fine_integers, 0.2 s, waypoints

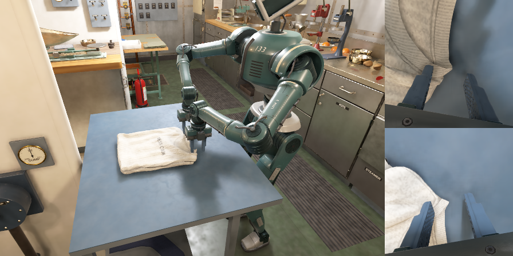R 384 -76 845, 0 0 -100, -100 -1 0, 42. L 389 89 845, 1 0 -100, -100 -2 -1, 42. Base. Camera 652 917 1490, -24 -82 -52, -96 28 0
38401,-7587,84507,22322,-22065,-28,4183,38906,8917,84488,-22326,21983,-141,4228,0,0,0

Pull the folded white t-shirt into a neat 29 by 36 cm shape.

38113,-7505,85407,22315,-22071,-39,4995,38715,8972,85488,-22333,21992,-130,5040,-24,0,0
